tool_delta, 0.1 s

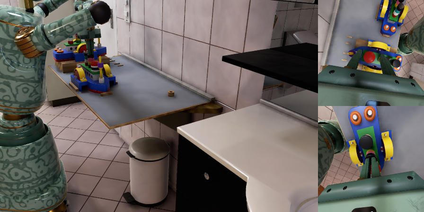R -352 382 1549, 1 100 -1, 84 0 54, 5. L -437 273 1908, 26 88 -41, -85 0 -53, 53. Base. Camera 1331, 1 40 91, 100 -2 0

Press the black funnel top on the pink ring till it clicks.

R500500503500500500502 L500500500 B500500500
